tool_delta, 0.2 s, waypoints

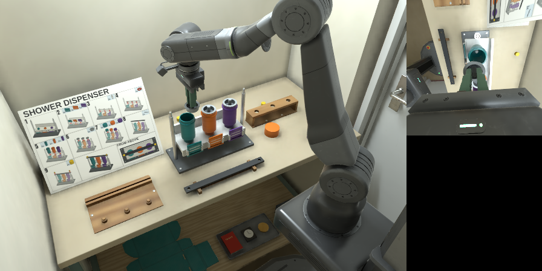R -59 651 887, 1 100 0, -48 1 88, 11. Base. Camera 907, -2 67 74, 100 3 0

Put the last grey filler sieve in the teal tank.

R519512526500501500489 B501501500
